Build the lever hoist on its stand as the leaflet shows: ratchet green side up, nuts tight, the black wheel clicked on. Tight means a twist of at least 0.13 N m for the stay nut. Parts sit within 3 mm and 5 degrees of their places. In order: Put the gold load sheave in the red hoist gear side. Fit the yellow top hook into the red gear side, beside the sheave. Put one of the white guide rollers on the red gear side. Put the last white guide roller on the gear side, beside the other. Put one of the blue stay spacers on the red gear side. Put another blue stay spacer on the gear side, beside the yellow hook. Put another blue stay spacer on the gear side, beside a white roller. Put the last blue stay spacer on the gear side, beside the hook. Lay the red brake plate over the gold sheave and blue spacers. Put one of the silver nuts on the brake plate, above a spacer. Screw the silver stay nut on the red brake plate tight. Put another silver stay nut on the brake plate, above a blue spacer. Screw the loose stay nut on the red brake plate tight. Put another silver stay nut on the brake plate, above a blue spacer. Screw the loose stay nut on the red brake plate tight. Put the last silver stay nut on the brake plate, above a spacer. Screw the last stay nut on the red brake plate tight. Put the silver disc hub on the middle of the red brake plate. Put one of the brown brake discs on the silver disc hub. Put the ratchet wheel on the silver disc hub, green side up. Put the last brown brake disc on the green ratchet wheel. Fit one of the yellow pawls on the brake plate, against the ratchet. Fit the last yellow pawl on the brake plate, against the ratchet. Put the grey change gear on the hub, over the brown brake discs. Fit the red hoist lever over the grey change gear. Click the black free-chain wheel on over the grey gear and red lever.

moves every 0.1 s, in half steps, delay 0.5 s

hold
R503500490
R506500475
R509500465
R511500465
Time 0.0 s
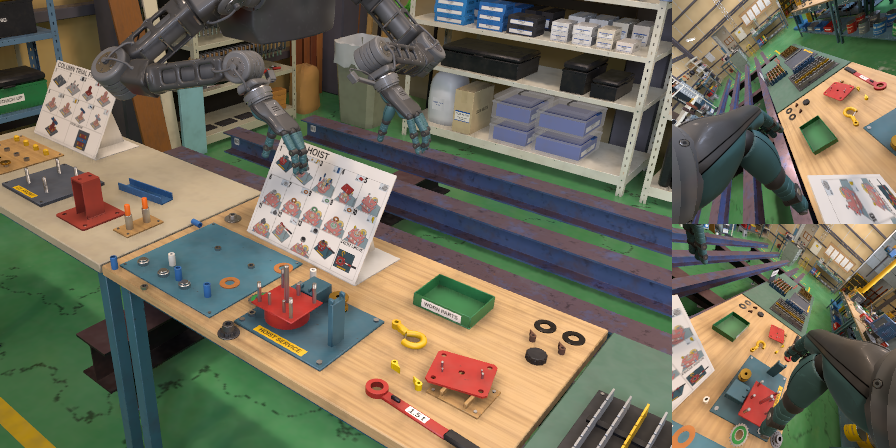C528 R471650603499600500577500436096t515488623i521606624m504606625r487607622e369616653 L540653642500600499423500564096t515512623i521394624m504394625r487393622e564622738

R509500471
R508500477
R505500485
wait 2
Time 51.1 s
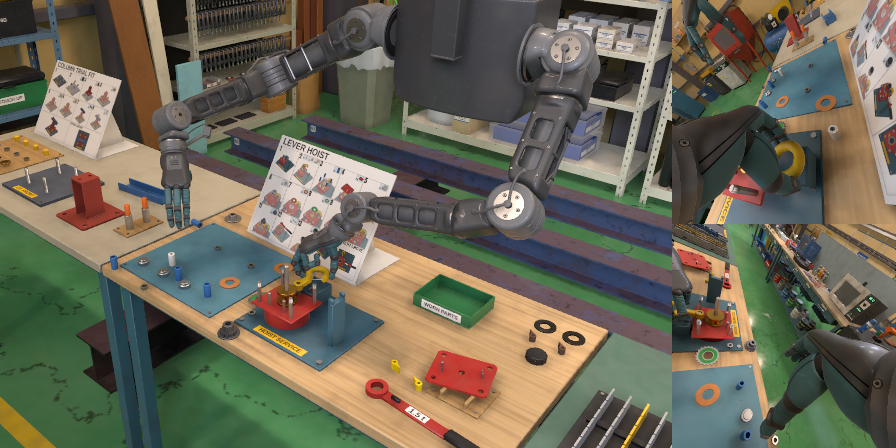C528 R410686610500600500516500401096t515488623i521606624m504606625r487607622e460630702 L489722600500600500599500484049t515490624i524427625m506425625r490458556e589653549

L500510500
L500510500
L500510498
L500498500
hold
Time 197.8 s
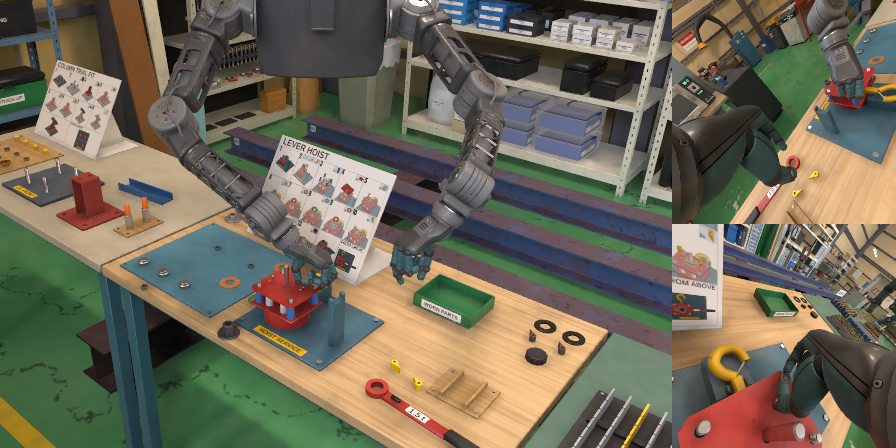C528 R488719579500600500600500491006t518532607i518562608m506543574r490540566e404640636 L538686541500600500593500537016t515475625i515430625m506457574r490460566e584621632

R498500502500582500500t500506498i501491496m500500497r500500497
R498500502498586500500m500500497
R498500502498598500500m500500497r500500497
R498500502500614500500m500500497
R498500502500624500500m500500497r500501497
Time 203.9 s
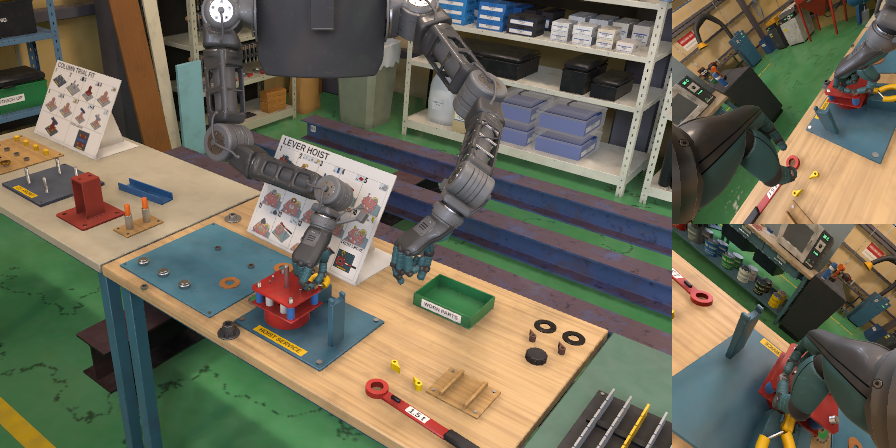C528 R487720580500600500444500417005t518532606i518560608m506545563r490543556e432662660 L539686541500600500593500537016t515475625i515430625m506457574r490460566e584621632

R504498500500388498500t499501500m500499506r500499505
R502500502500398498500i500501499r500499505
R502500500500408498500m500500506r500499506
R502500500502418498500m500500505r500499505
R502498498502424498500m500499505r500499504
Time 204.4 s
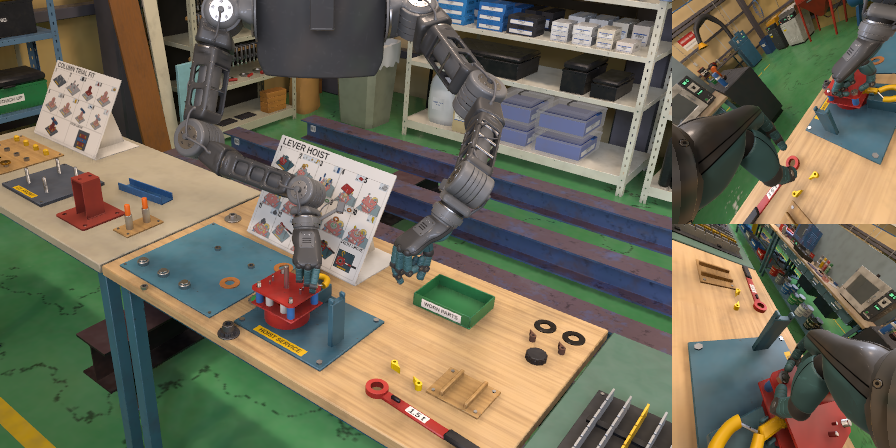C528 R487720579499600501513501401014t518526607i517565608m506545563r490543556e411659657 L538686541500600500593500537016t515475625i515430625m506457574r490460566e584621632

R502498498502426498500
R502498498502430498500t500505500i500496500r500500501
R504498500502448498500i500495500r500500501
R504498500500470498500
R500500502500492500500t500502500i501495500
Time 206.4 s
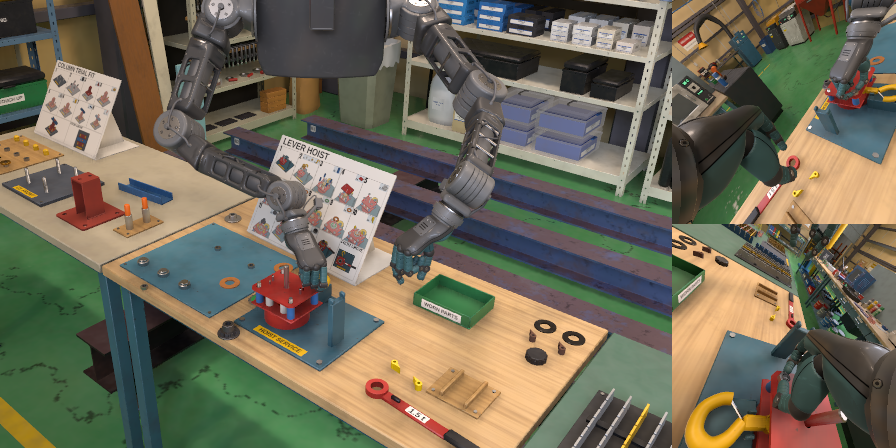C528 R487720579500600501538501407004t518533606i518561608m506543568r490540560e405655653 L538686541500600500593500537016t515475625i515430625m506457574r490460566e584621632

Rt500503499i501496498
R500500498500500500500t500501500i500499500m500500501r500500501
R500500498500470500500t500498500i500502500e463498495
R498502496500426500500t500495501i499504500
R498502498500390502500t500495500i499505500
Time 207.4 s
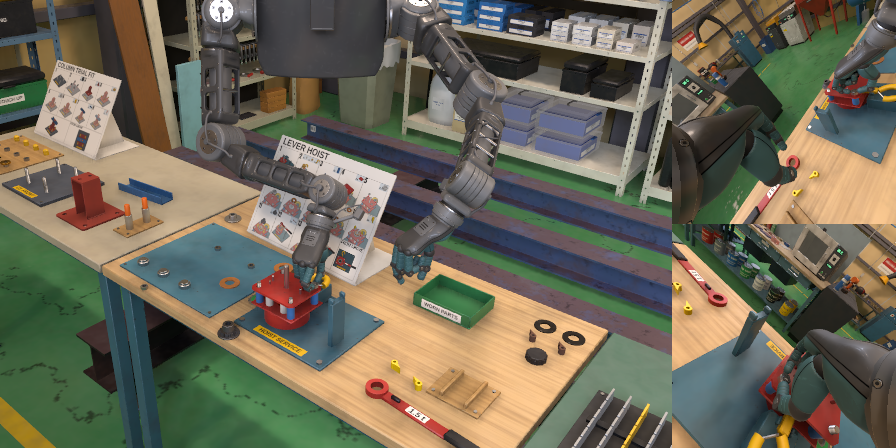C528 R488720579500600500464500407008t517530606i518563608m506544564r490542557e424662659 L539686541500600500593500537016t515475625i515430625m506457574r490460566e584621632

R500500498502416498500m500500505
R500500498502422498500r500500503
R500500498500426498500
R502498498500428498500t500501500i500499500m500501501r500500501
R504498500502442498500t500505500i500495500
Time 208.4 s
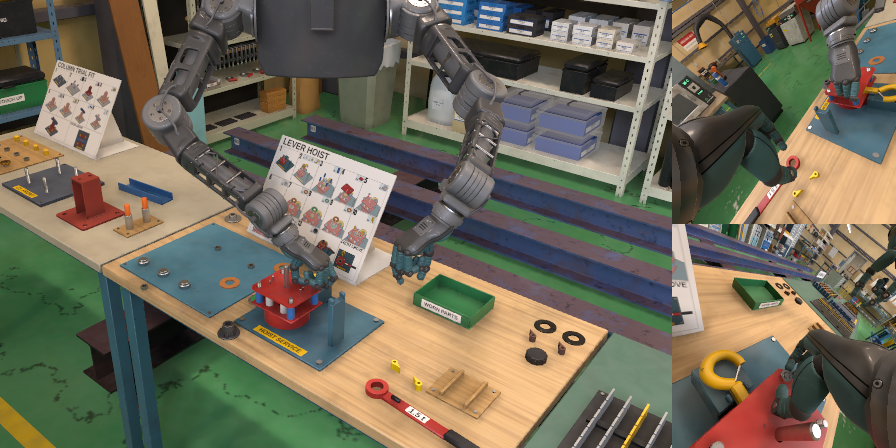C528 R487720578499600500597500475013t517527606i517567608m506543574r490540566e401640637 L538686541500600500593500537016t515475625i515430625m506457574r490460566e584621632

Rt501501498i501496497m500500498r500500499
R498500500500506500500t501505497i502492496m500500497r500500497
R496502500500532500500m500500497
R496502502500556500500t500506498i501491496m500500497r500500497e470510523
R496502502500570500500m500500497r500500497
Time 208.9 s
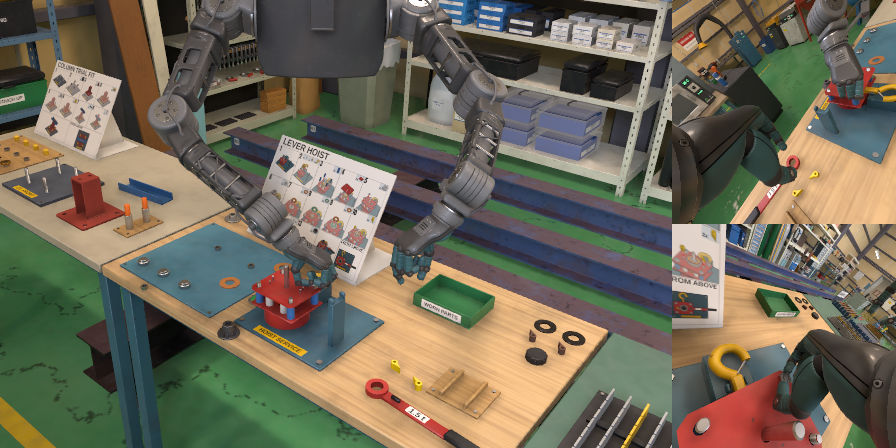C528 R488720578500600500600500492006t517532606i518562608m506544574r490540566e404639635 L538686541500600500593500537016t515475625i515430625m506457574r490460566e584621632

R496502504502574500500m500500497
R496500504500576500500m500500497r500500497
R498500504500578500500m500500497
R498500502500584500500m500500497r500501497
R498500502500600500500
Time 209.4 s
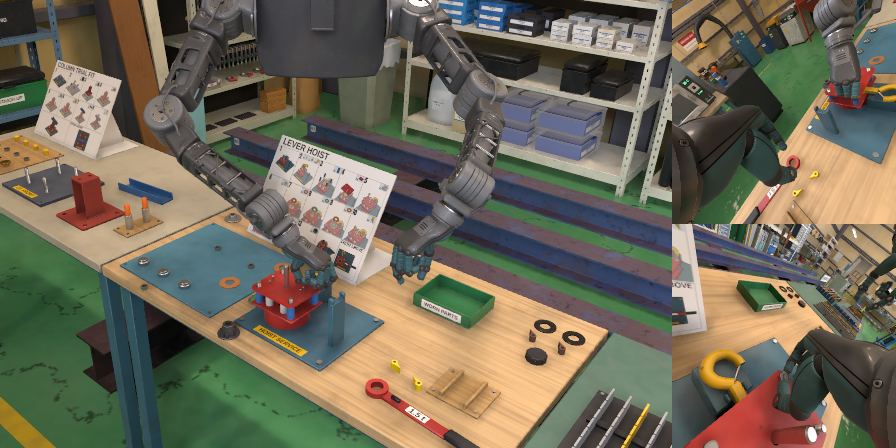C528 R488720578500600500595500468005t518533605i518561608m507544570r490540562e401640637 L538686541500600500593500537016t515475625i515430625m506457574r490460566e584621632

R498500502498614500500m500501497
R498500502498624500500r500501499
R498500502498624500500e612540532
R498500500498610500500
R500500500498586502500r500501499
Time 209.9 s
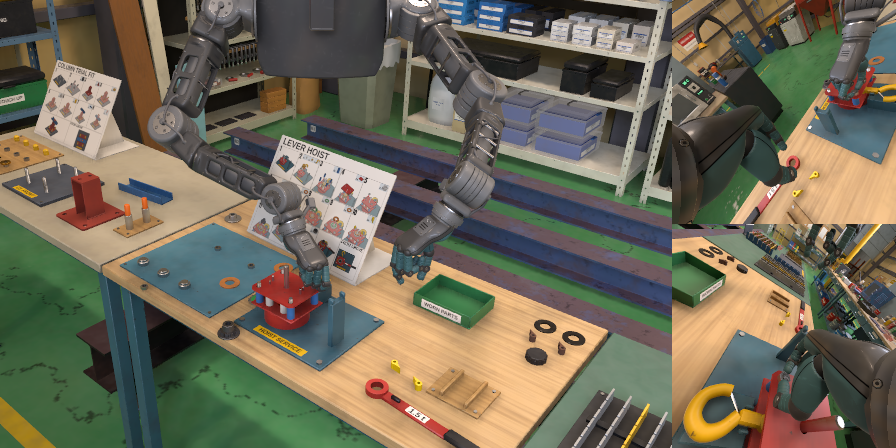C528 R487720579500600501553501415005t518533605i518561608m507544565r490541558e400649647 L538686541500600500593500537016t515475625i515430625m506457574r490460566e584621632

R500500500498554502500
R500500498500526502500t500504498i501494497
R498500498500504500500t500501500i500498500r500499501
R498500498500478500500t500498500i500502500
R498502496498434500500t500496501i499504500
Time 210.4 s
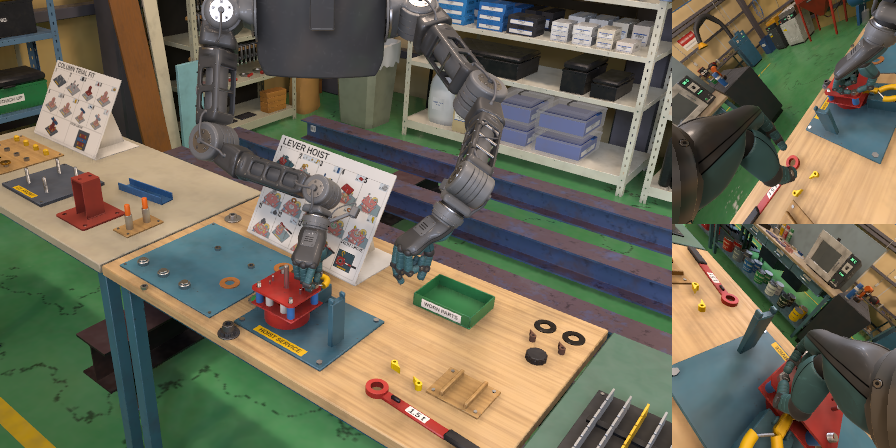C528 R487720580501600501459501409005t518533606i518561608m507545563r490542556e423661658 L539686541500600500593500537016t515475625i515430625m506457574r490460566e584621632

R498502498500396500500t500495500i499505499e391486490
R498502500500376500500
R500498498500374500500t500499500i500502500m500499502r500500502
R502498500500382498500i500501500m500499506r500499505e409444450
R502498500500392498500r500499505
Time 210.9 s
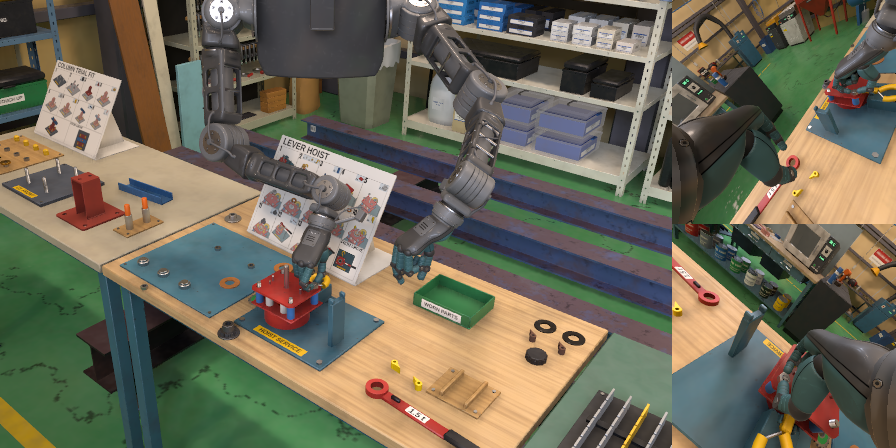C528 R487720579500600500453500412007t518531606i518562608m507545563r490542557e429662659 L539686541500600500593500537016t515475625i515430625m506457574r490460566e584621632

R500500498500404498500m500500506r500499506
R502500498502416498500m500500506
R502498498502424498500r500500503
R500498498502428498500
R500498498502430498500r500500501
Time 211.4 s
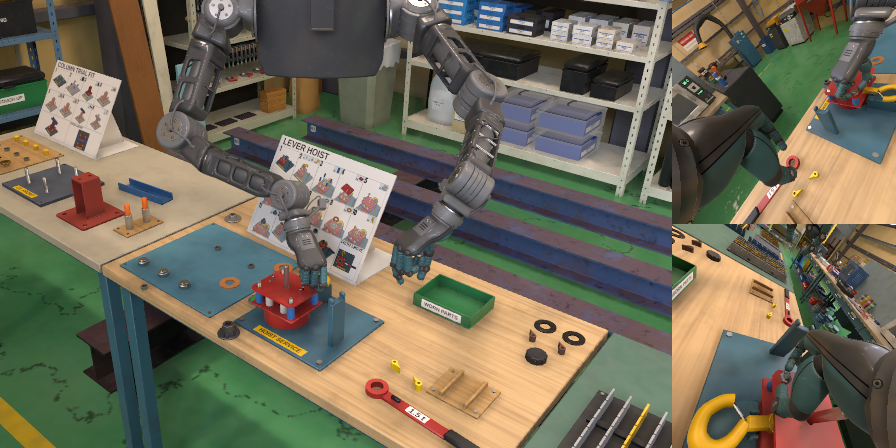C528 R487720579499600500550501413012t518528606i517566608m507544567r490541560e404654652 L538686541500600500593500537016t515475625i515430625m506457574r490460566e584621632

R502498500500438498500t500505500i501495500m500500501
R504498500500456498500
R502500500500478498500i501495500
R500500500500498500500i499500500
R498502500500518500500t500498500i500499499
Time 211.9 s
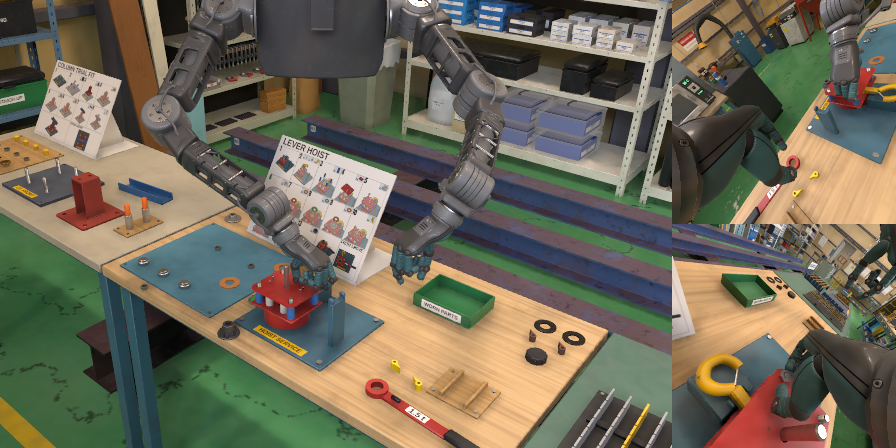C528 R487720579499600500594501465012t518528606i517567608m507544574r490540565e399640638 L538686541500600500593500537016t515475625i515430625m506457574r490460566e584621632

R498502500500544502500t500500499i500496498m500500499r500500499e480508518
R498502502502562500500t500503498i501493497m500500497r500500497
R498500502500572500500t500505497i501492496
R496500502500576500500m500500497r500500497
R498500502500580500500t501506498i502491496m500500497r500500497
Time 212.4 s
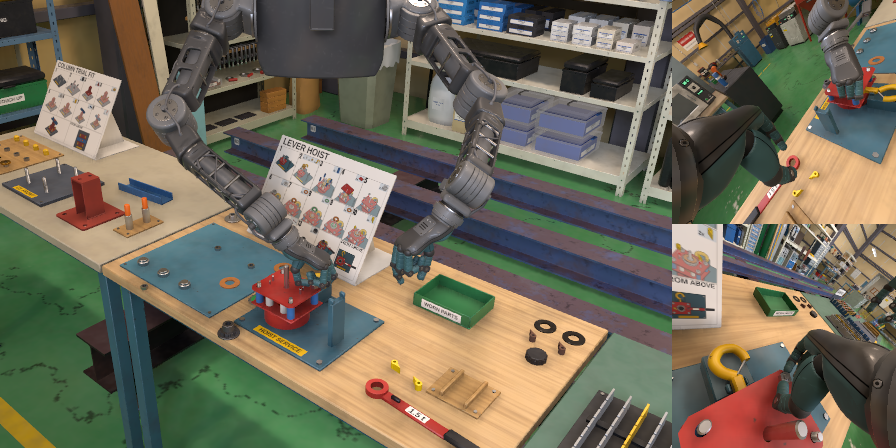C528 R488720579500600500599500489006t518532606i518563608m507544574r490540566e403639635 L538686541500600500593500537016t515475625i515430625m506457574r490460566e584621632

R498498502500582500500m500500497
R498498502498594500500m500500497r500500497
R498500502498612500500m500500497
R500500502498624500500m500500497r500501497e592560554
R500498502500626500500m500500497
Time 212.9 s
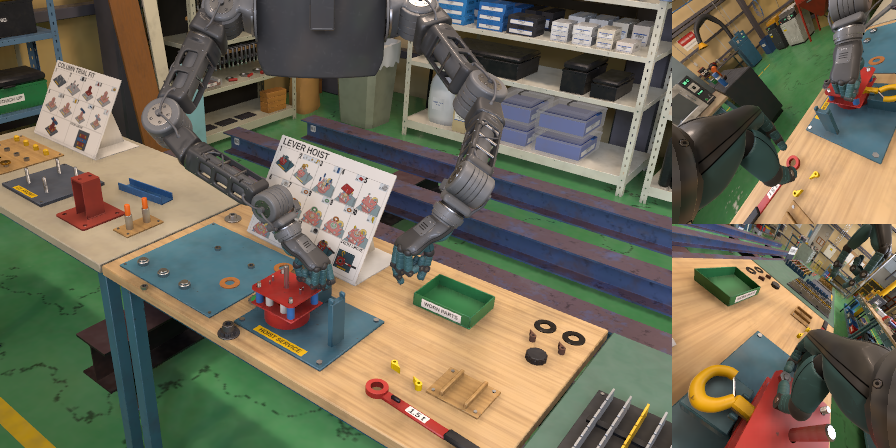C528 R488720578499600501578501438005t518533605i518562608m507544571r490540562e398643641 L539686541500600500593500537016t515475625i515430625m506457574r490460566e584621632

R500498502498612500500
R500498502498590502500m500501498r500501499
R500498500500560502500
R500498500500536502500t500505498i501493496m500501499e537498492
R500500498500512502500t500502499i500497499
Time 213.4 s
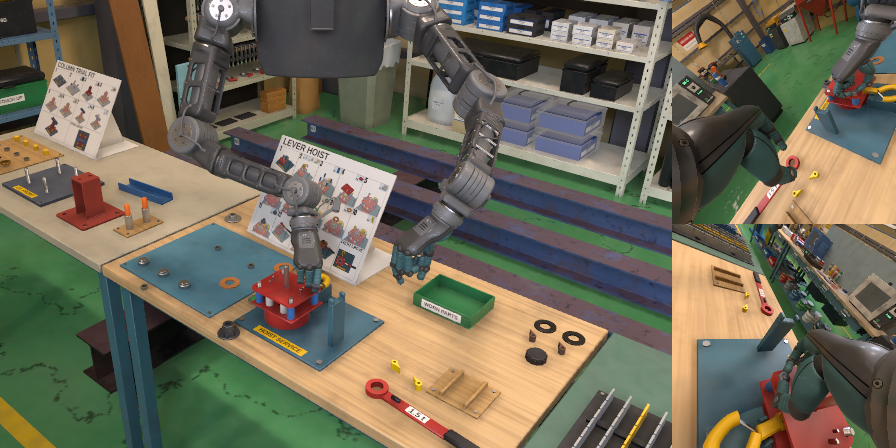C528 R487720579500600501500501400005t518533606i519561608m507544566r490541558e410658655 L538686541500600500593500537016t515475625i515430625m506457574r490460566e584621632

R500500498500494502500t500499500i500501500m500499501r500499500
R500500498500456500500t500497500i500503500
R498502498500412500500t500495500i500505500
R496502498500382500500e380478487
R500500500500374500500t500498500i500503500m500500503r500500503
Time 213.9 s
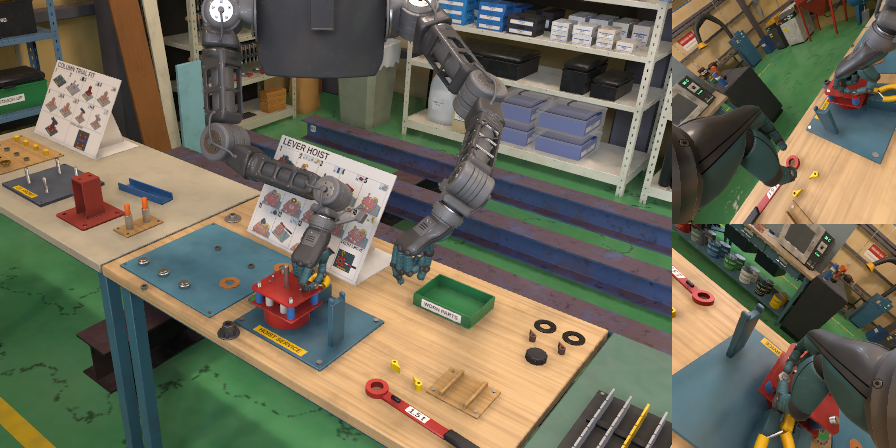C528 R487720580500600500444500417005t518532606i519560608m507545563r490542556e430662658 L538686541500600500593500537016t515475625i515430625m506457574r490460566e584621632

R502498498500378498500t499500500i499501500m500500506r500499505
R502500500500388498500m500500506r500499506e420438445
R500500500502398498500m500500506r500499506
R500498498502410498500r500500504
R502498498502420498500m499500503
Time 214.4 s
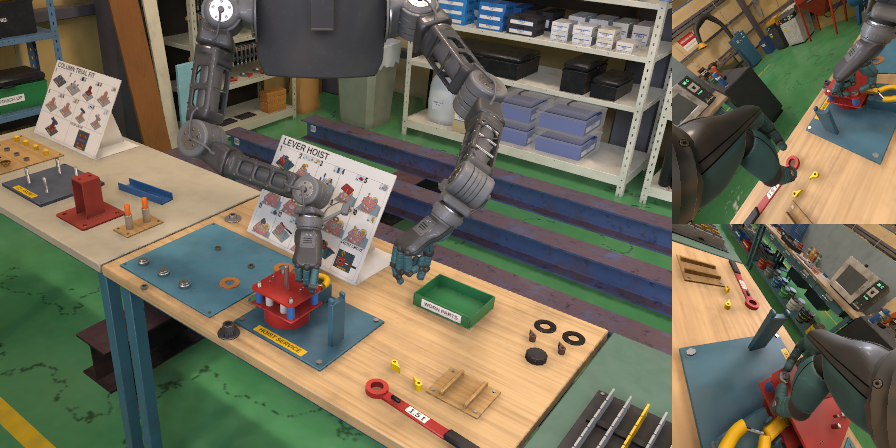C528 R487720579499600500502500400012t518527606i518565608m507544564r490541557e416660657 L538686541500600500593500536016t515475625i515430625m506457574r490460566e584621632

R500500498500426498500r500500501
R500500498500428498500m500500501r500500501
R502498498500430498500t500503500i500496500
R504498500502446498500t500505500i500495500
R504498500502468498500i501494499
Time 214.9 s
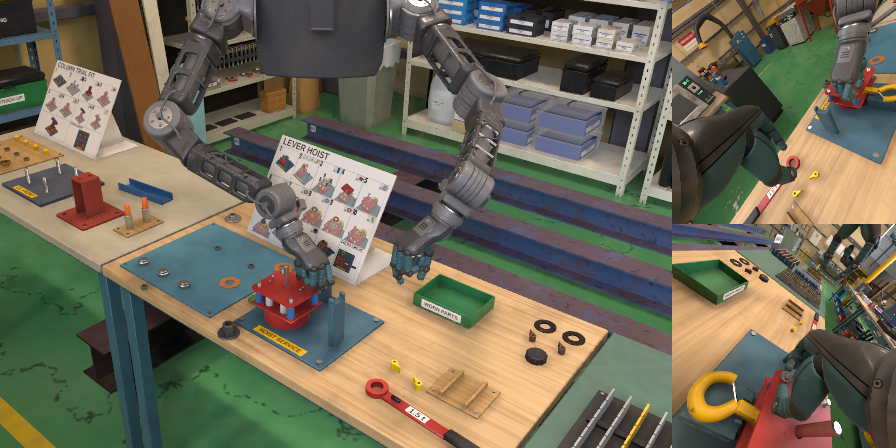C528 R488720579499600500579501438012t517528606i517566608m507544573r490540565e399645643 L538686541500600500593500537016t515475625i515430625m506457574r490460566e584621632

R500500500500486500500i500501499
Rt500502500
Rt500499499i500496498
Rt500501498i501492498m500500497r500500497
Rt501504497i502490497
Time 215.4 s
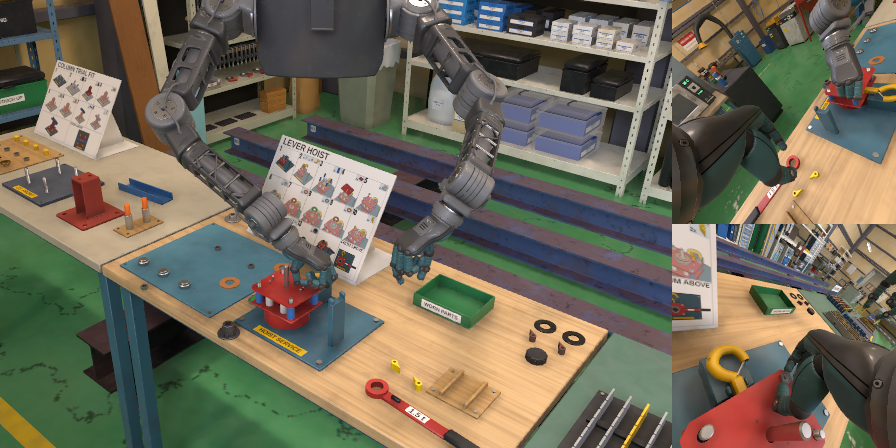C528 R488720579500600500599500488007t517531606i518563608m506544574r490540566e402638634 L538686541500600500593500537016t515475625i515430625m506457574r490460566e584621632

R498500500500510500500m500500497r500500497e495508509
R496500500500534502500t501506498i502491496m500500497r500500497e482510518
R494502503500558502500t500507498i501491496m500500497r500500497
R494502503500570500500m500500497r500500497
R496502504500572498500m500500497r500501497
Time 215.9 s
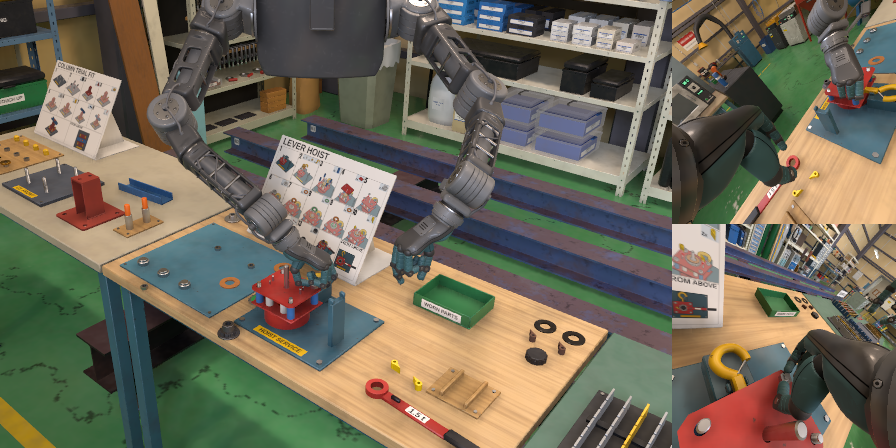C528 R488720578500600500600500492006t517532605i518561608m507544572r490540564e404638634 L539686541500600500593500537016t515475625i515430625m506457574r490460566e584621632

R496502502500576498500m500500497
R496502502500578500500
R496502502500586500500m500500497r500501498
R496500502500602500500
R498500502500616500500e574564557
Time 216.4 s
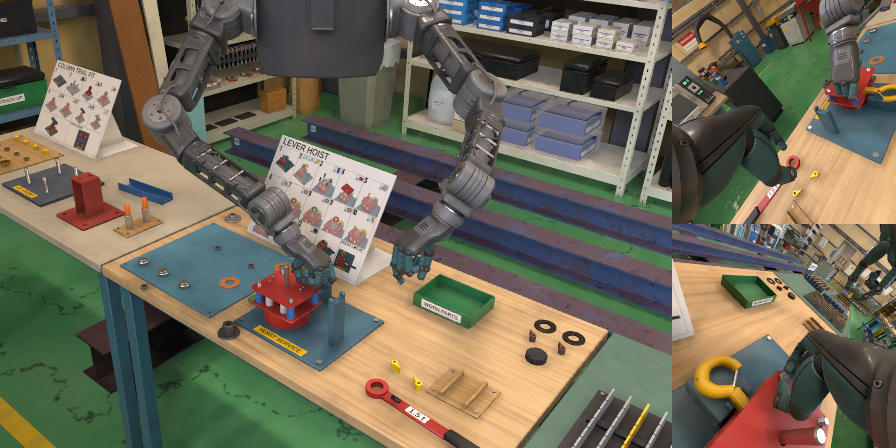C528 R488720578499600500589501455004t518533606i518561608m507544568r490540560e399640638 L539686541500600500593500537016t515475625i515430625m506457574r490460566e584621632

R498500502500626500500t500506497m500501499r500501499
R498500502498622500500
R498500502498608502500e604522514
R498500500498582502500
R498500500498552502500
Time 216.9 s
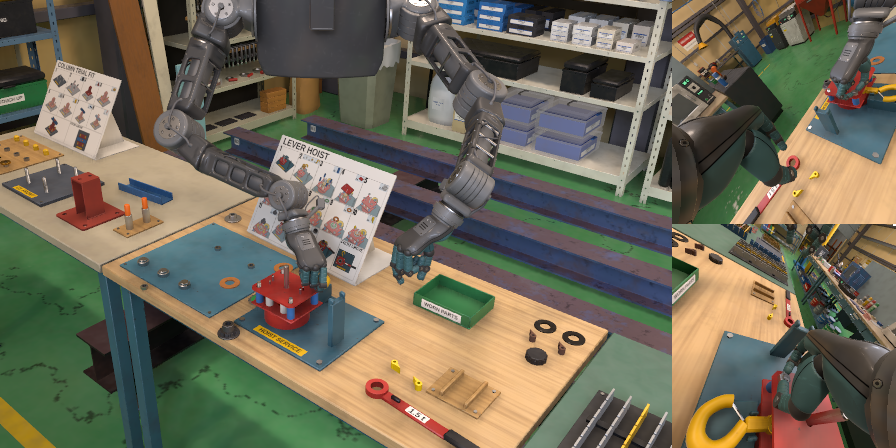C528 R487720579500600501534501406004t518533606i518561609m507544563r490542557e403653651 L538686541500600500593500537016t515475625i515430625m506457574r490460566e584621632

R498500500500524500500t500504498i501494497
R498500500500502500500t500501500i500499500
R498500498500474500500t500498500i500502500
R498502498500430500500t500496500i500504500
R498502498500392500500t499494500i499506499m500500502r500499502e391482490
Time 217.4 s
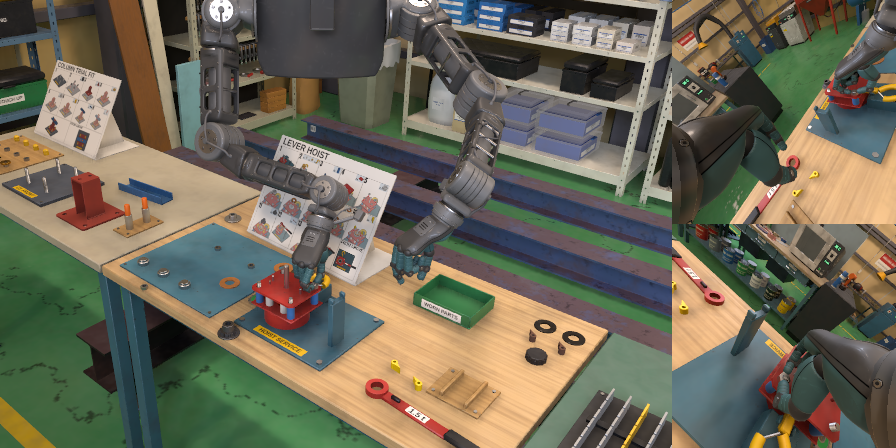C528 R487720580500600500449500414005t518533606i518560609m507545563r490543556e427661657 L539686541500600500593500537016t515475625i515430625m506457574r490460566e584621632

R498502500500374500500m500499506r500499505
R500498498500376500500t500499500i500502499r500499505
R502498498500384498500m500500506r500499506e413442450
R502498500500392498500m500500506r500499505
R500500498500406498500r500499504
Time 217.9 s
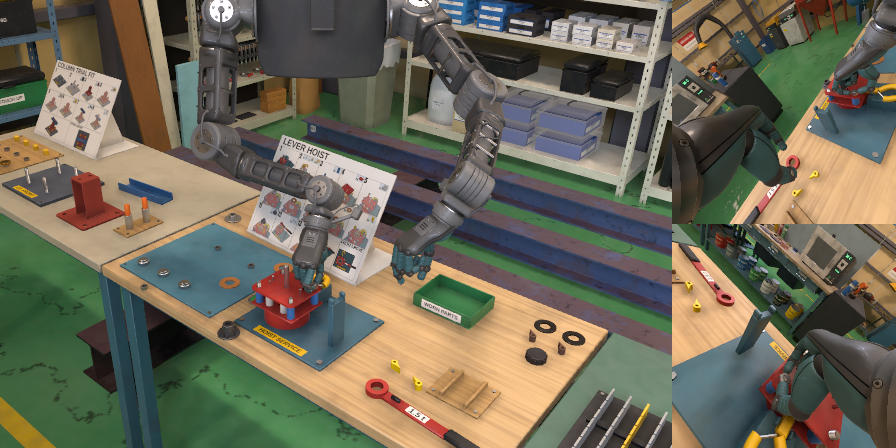C528 R487721579500600501472501404010t518530606i518563609m507545563r490543556e424661657 L539686541500600500593500537016t515475625i515430625m506457574r490460566e584621632

R502500500502420498500
R502500500502428498500
R500498498502428498500
R500498496502428498500m500500501
R504498498502438498500t500505500i500495500
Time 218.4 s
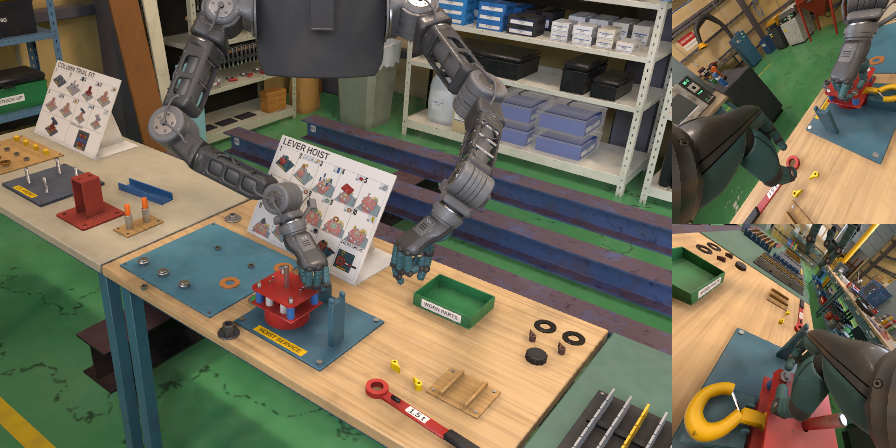C528 R487721579498600500565501424013t518527606i518567608m507544572r490541564e401650648 L538686541500600500593500537016t515475625i515430625m506457574r490460566e584621632

R504498500500458498500
R502498502500478498500i501495500
R500500500500498500500i501495500
R500502500500518500500t500501500i500500499
R498502500500542502500t500499500i500499499e477506516
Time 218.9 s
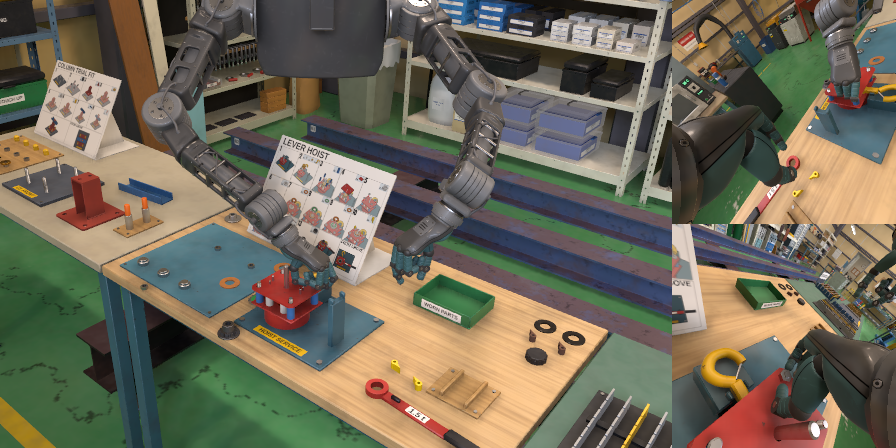C528 R487720578499600500597501477012t518528606i518566608m507544574r490540566e400638635 L538686541500600500593500537016t515475625i515430625m506457574r490460566e584621632

R496502502500562500500t500501499i500497498m500500499
R498500502500570500500t501503498i501493498m500500497r500500497
R498500502500572500500t501506497i502491496
R498500502500576500500m500500497r500500497
R498500504500578498500t500506498i501490496m500500497r500500497
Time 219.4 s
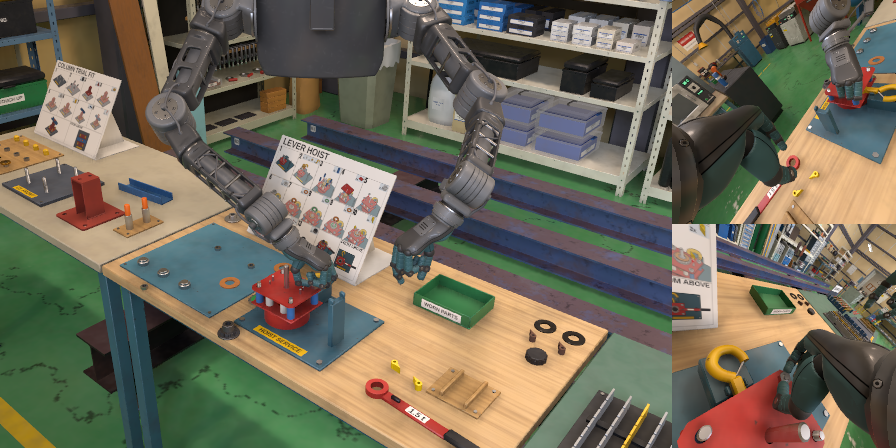C528 R488720578500600500599500483006t517532606i518562608m507544574r490540566e403638634 L538686541500600500593500537016t515475625i515430625m506457574r490460566e584621632

R498500504500590498500m500500497
R498500502500608500500m500500497r500500497
R500500502500622502500i502491495m500500497r500501497e588564554
R500500502500626502500m500500497
R500500502498614502500
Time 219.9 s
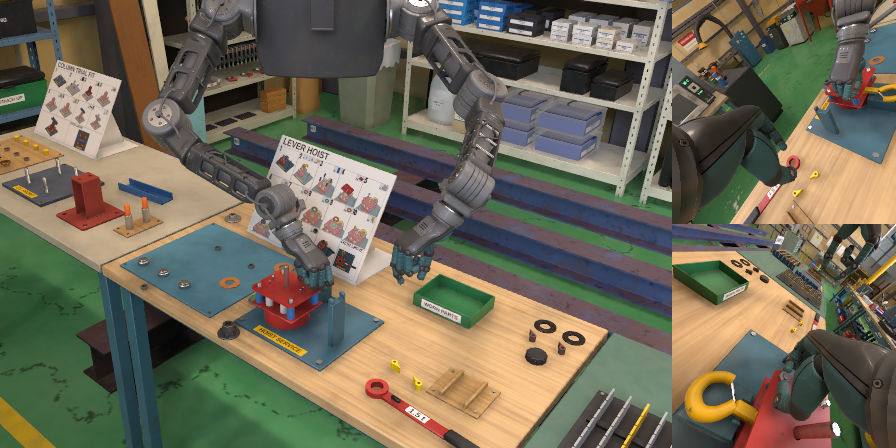C528 R488720578499600500570501429005t518533605i519562608m507544571r490540562e398644642 L538686541500600500593500537016t515475625i515430625m506457574r490460566e584621632

R500500502498594502500m500500497r500501498e595516509
R500500502500566502500
R500498500500540502500
Rt500503499i500496498
R500500498500500500500t500500499i500499500m500500501r500500501
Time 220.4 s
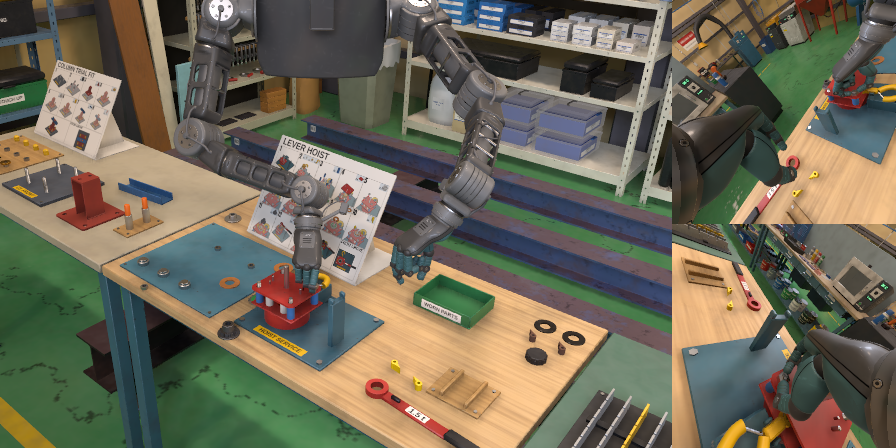C528 R487720579501600501483501402005t518532606i518560609m507544566r490541558e414659655 L538686541500600500593500537016t515475625i515430625m506457574r490460566e584621632

R500500498500466500500t500498500i500502500
R500502498500420500500t500495501i500505500
R498502498500386502500t500495501i500505500e384480487
R498502500502374500500t500496500
R500500500502376500500t500500499i500502499m500500504r500499503
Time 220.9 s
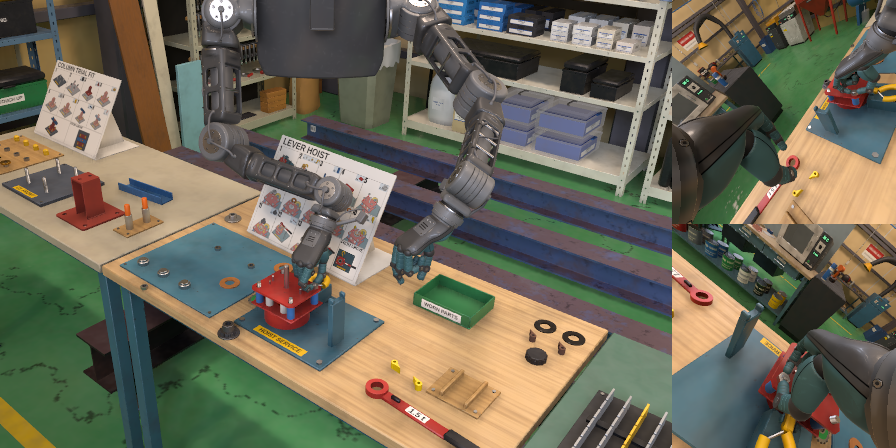C528 R487720580500600500445500417005t517532606i518560609m507544563r490542556e429661657 L538686541500600500593500537016t515475625i515430625m506457574r490460566e584621632

R502500500500386498500i499501499m500500506r500499505e419438451
R500500500500394498500t500501500m500500506r500499506
R500500498502408498500m500500505r500499505
R500500498502420498500m500500504r500499504
R500500500502428498500
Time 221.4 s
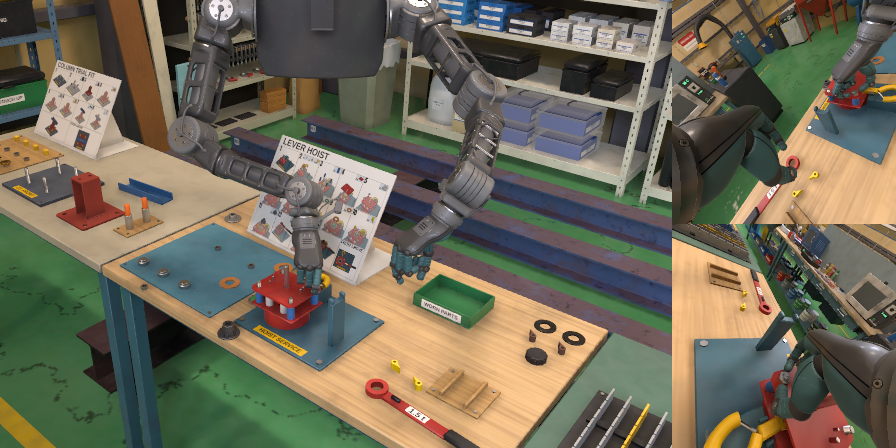C528 R487721579499600501519501402013t517526607i518566609m507544565r490542557e411657654 L538686541500600500593500537016t515475625i515430625m506457574r490460566e584621632

R500500498502430498500
R500498498502430500500
R504498500500440498500t500505500i501495500
R504498500500460498500
R502500500500480498500i501495500
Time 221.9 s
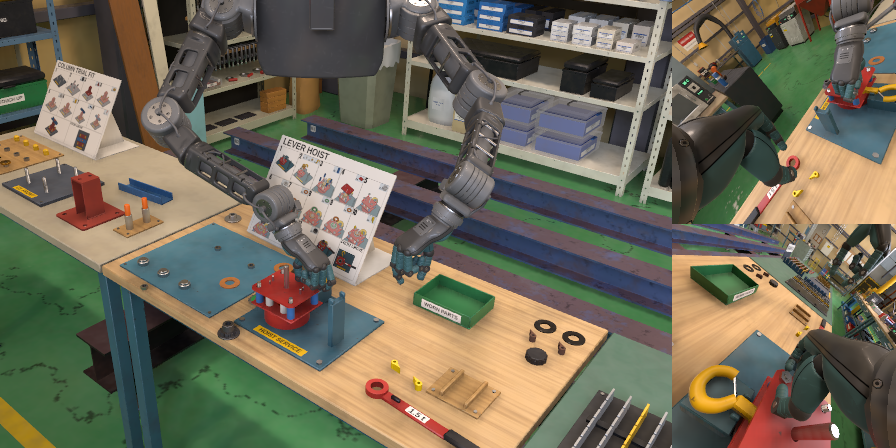C528 R488721579499600500584501446013t517528606i517566608m507544573r490540565e398642640 L538686541500600500593500537016t515475625i515430625m506457574r490460566e584621632

Rt500502500i500495500
Ri500500499
Rt500499499i500497498
R498500500t500502498i501495497m500500497r500500498
R498500500500504502500t501505497i502492496r500500497
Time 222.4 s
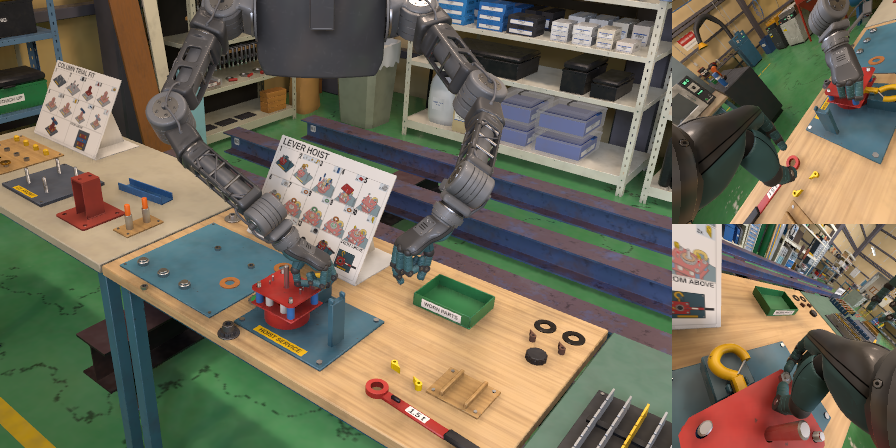C528 R488720578500600500600500491007t517532607i518563608m507544574r490540566e403637633 L538686541500600500593500537016t515475625i515430625m506457574r490460566e584621632

R496500500500526502500m500500497r500500497e483506512
R496502500500552502500t501506497i502491496m500500497r500500497
R494502503500566500500t500506498i501491496m500500497r500500497
R496500504500570498500m500500497r500500497
R496500504502572498500m500500497r500500497
R498500504500574500500m500500497r500501497
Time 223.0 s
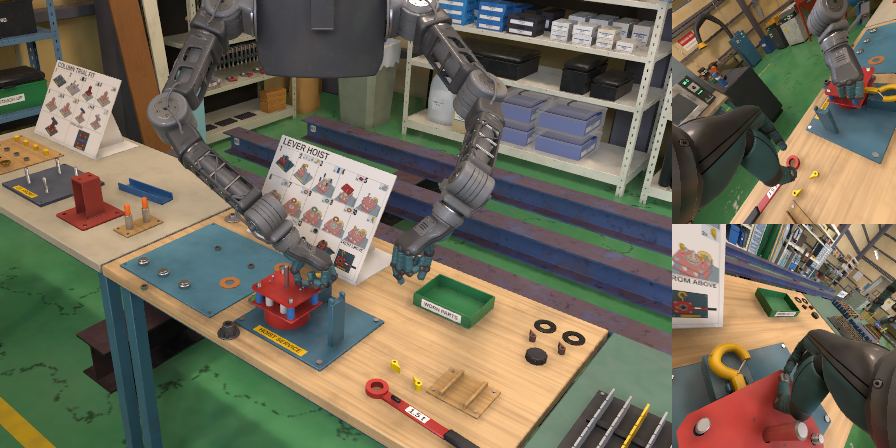C528 R488720578500600500600500492005t517532606i518561608m507544572r490540564e404637633 L539686541500600500593500537016t515475625i515430625m506457574r490460566e584621632

R498500502500578500500m500500497
R498500502500592500500
R498500502500610500500m500501498r500501499
R498500502498622500500
R498500502498626500500e604550538
